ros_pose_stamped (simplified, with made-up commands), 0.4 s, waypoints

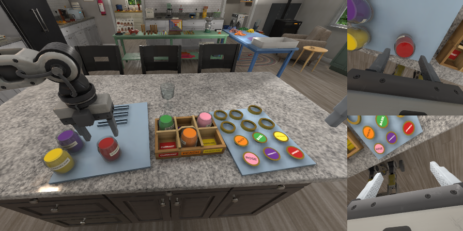R 357 -330 248, 0 0 -100, 0 -100 0, 110. L 341 263 125, 0 0 -100, 37 -93 0, 67. Base. Head 9 42. Camera 123 13 427, 74 12 -67, 15 -99 0
right_pose: {position: {x: 0.3571, y: -0.3295, z: 0.2477}, orientation: {x: -1.000, y: 0.001, z: 0.000, w: 0.001}}
right_gripper: {position: 0.1100}
left_pose: {position: {x: 0.3414, y: 0.2626, z: 0.1252}, orientation: {x: 0.982, y: 0.190, z: 0.001, w: 0.001}}
left_gripper: {position: 0.0671}
base: {forward: 0.0000, left: 0.0000, turn_left: 0.000}
head: {pan: 0.156, tilt: 0.730}

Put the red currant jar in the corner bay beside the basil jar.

right_pose: {position: {x: 0.3572, y: -0.3295, z: 0.2477}, orientation: {x: -1.000, y: 0.000, z: 0.000, w: 0.000}}
left_pose: {position: {x: 0.3410, y: 0.2630, z: 0.0893}, orientation: {x: 0.982, y: 0.190, z: 0.000, w: 0.000}}
base: {forward: -0.0002, left: 0.0000, turn_left: 0.000}
head: {pan: 0.158, tilt: 0.730}
